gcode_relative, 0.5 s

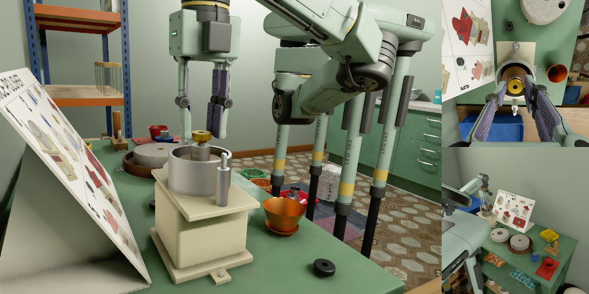R 726 235 1052, 0 0 -100, -98 17 0, 34. Base. Camera 965 590 1135, -60 -76 -26, -79 61 5

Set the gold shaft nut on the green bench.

G91 G1 X0.1 Y0.0 Z-0.2 A0.0 B-0.1 C-58.3 S34.1
